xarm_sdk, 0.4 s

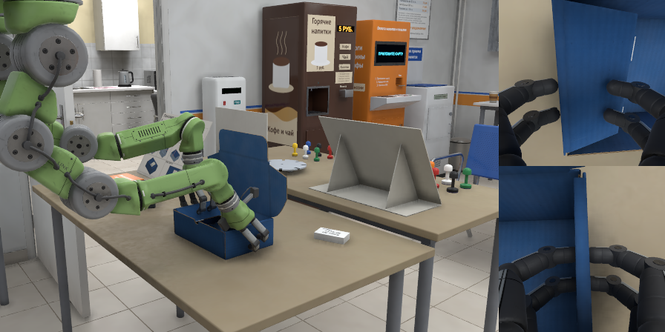R 576 -192 19, 54 0 -84, 0 -100 1, 6, tips 19 -10 127, 18 12 126, -18 12 128, -18 -10 127. L 544 34 61, 5 -8 -100, 0 -100 8, 49, tips 18 33 132, 18 -32 132, -18 -33 132, -18 33 132. Base. Camera -209 -1155 510, 61 76 -22, 78 -62 0
right.set_servo_cartesian([576.3, -191.5, 19.0, 179.5, -32.8, 0.5])
right.set_gripper_position(38)
right.move_thumb(18.9, -9.6, 127.2)
right.move_index(18.4, 12.0, 126.1)
right.move_middle(-18.4, 11.7, 128.0)
right.move_ring(-18.4, -9.6, 127.1)
left.set_servo_cartesian([543.6, 33.8, 61.3, 175.3, -2.9, 0.1])
left.set_gripper_position(330)
left.move_thumb(18.5, 32.7, 131.9)
left.move_index(18.4, -32.3, 131.6)
left.move_middle(-18.4, -32.5, 131.7)
left.move_ring(-18.4, 33.3, 132.1)
base.move(0.0, 0.0, 0.0)

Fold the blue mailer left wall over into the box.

right.set_servo_cartesian([570.9, -190.8, 1.3, 180.0, -31.0, -0.2])
right.set_gripper_position(3)
right.move_thumb(18.7, 1.1, 121.4)
right.move_index(18.4, -7.4, 115.7)
right.move_middle(-18.4, -7.2, 115.8)
right.move_ring(-18.4, 8.4, 115.2)
left.set_servo_cartesian([557.3, 38.9, 31.8, 179.8, -10.9, 0.4])
left.set_gripper_position(66)
left.move_thumb(18.5, 19.9, 127.8)
left.move_index(18.4, -15.9, 125.4)
left.move_middle(-18.4, -16.0, 125.3)
left.move_ring(-18.4, 16.1, 126.1)
base.move(0.0, 0.1, 0.0)
